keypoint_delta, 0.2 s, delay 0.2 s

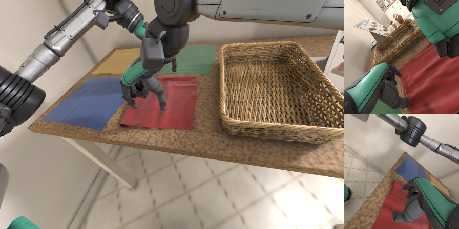R -96 238 255, 1 100 -1, -98 1 22, 42, tips 15 8 125, 15 85 125, 6 43 74, -10 40 66, -21 39 59. L -65 235 428, 0 100 0, -98 0 21, 42, tips 15 -7 124, 15 -86 126, 6 -44 74, -10 -41 65, -21 -39 59. Base. Head 22 28. Camera 1095, -10 74 67, 99 14 0

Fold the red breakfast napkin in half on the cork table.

R496500501495500501504500499t500499500i500500500m500500499r500500500l499500500 L496499500499500500499500500t500500500i500500500m500500500r500500500l500500500 B500500500 E500500
